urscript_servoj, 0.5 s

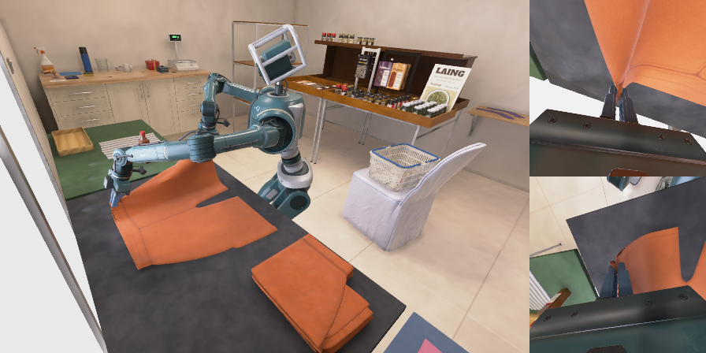R joints 108 -1 -98 99 -79 89 -122, 351 61 963, 12 -15 -98, -63 75 -19, 4. L joints 96 43 -113 62 90 -56 63, 650 386 873, 37 8 -92, -63 76 -18, 7. Torso joints 349. Base. Camera 96 1182 1487, -2 -86 -51, -100 -1 5
servoj([1.8796, -0.0160, -1.7046, 1.7336, -1.3834, 1.5548, -2.1292]) # right
rq_move(245) # right
servoj([1.6697, 0.7589, -1.9789, 1.0786, 1.5785, -0.9725, 1.0944]) # left
rq_move(238) # left
set_torso([0.349])
set_base([0.000, 0.000, 0.0000])

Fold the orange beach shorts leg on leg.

servoj([1.9494, -0.1499, -1.6648, 1.6651, -1.3158, 1.6065, -2.0694]) # right
rq_move(240) # right
servoj([1.7019, 0.8211, -1.9970, 1.1400, 1.5998, -0.9360, 1.0907]) # left
rq_move(246) # left
set_base([0.000, 0.000, 0.0001])
